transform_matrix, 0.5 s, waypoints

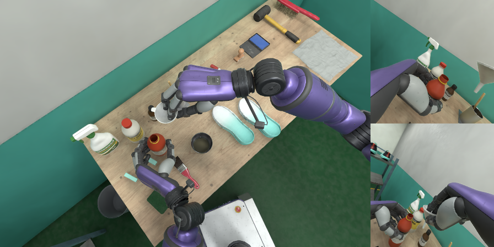R 766 123 300, 12 52 -84, 39 76 53, 2, tips 26 63 218, 42 90 219, 11 93 219, -18 75 98, -39 73 89. L 738 234 104, 85 -35 -39, -38 -93 0, 72, tips 27 -31 218, 37 -129 219, 7 -130 219, -22 -127 213, -48 -127 191. Camera 467 182 996, 33 -11 -94, -36 -93 -2
right matrix: -0.914 0.388 0.120 0.766 0.391 0.757 0.524 0.123 0.113 0.526 -0.843 0.300; gripper: 0.002; thumb: 0.026 0.063 0.218; index: 0.042 0.090 0.219; middle: 0.011 0.093 0.219; ring: -0.018 0.075 0.098; little: -0.039 0.073 0.089
left matrix: 0.363 -0.380 0.851 0.738 -0.148 -0.925 -0.349 0.234 0.920 0.001 -0.392 0.104; gripper: 0.072; thumb: 0.027 -0.031 0.218; index: 0.037 -0.129 0.219; middle: 0.007 -0.130 0.219; ring: -0.022 -0.127 0.213; little: -0.048 -0.127 0.191

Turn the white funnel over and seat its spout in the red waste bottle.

right matrix: -0.923 0.375 0.087 0.722 0.336 0.675 0.657 0.203 0.188 0.635 -0.749 0.296; gripper: 0.000; thumb: 0.027 0.073 0.215; index: 0.040 0.085 0.218; middle: 0.011 0.089 0.217; ring: -0.018 0.076 0.097; little: -0.038 0.073 0.089
left matrix: 0.363 -0.380 0.851 0.737 -0.148 -0.925 -0.350 0.234 0.920 0.001 -0.392 0.103; gripper: 0.057; thumb: 0.026 -0.040 0.217; index: 0.037 -0.124 0.219; middle: 0.007 -0.127 0.219; ring: -0.022 -0.126 0.213
